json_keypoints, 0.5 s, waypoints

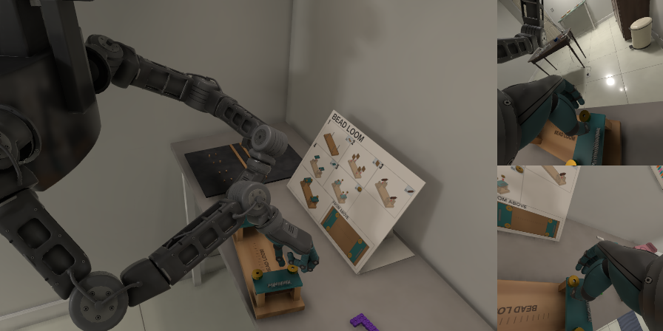R 600 -81 109, 1 0 -100, 100 -7 1, 38, tips 15 20 125, 24 73 125, 7 73 125, -10 40 66. L 443 76 108, -1 1 -100, 55 84 0, 39, tips 15 -20 124, 23 -73 125, 6 -73 125, -10 -40 66. Base. Camera 586 -791 866, -11 82 -56, 99 14 0
{"right": {"points": [598.8, -81.4, 229.4, 570.9, -79.0, 109.2, 628.5, -83.2, 109.6], "thumb": [15.1, 20.2, 124.5], "index": [23.7, 72.7, 125.1], "middle": [6.7, 73.4, 125.2], "ring": [-10.2, 40.1, 65.7]}, "left": {"points": [443.5, 74.8, 227.9, 458.9, 100.4, 108.0, 426.8, 51.2, 107.8], "thumb": [14.9, -19.7, 124.2], "index": [23.4, -73.4, 125.2], "middle": [6.5, -73.4, 125.5], "ring": [-10.1, -39.9, 65.7]}, "base": [0.0, 0.0, 0.000]}

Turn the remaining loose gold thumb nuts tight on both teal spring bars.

{"right": {"points": [584.9, -85.8, 260.5, 558.7, -96.6, 140.4, 612.1, -74.5, 140.7], "thumb": [15.0, 19.9, 124.5], "index": [23.6, 73.5, 125.8], "ring": [-10.2, 40.2, 64.9]}, "left": {"points": [457.6, 80.6, 242.2, 459.9, 111.1, 122.5, 454.9, 52.6, 121.9], "thumb": [14.8, -19.8, 124.2], "index": [24.3, -73.5, 125.2], "middle": [6.5, -73.2, 125.4], "ring": [-10.1, -39.9, 65.8]}, "base": [-0.5, -0.2, 0.000]}
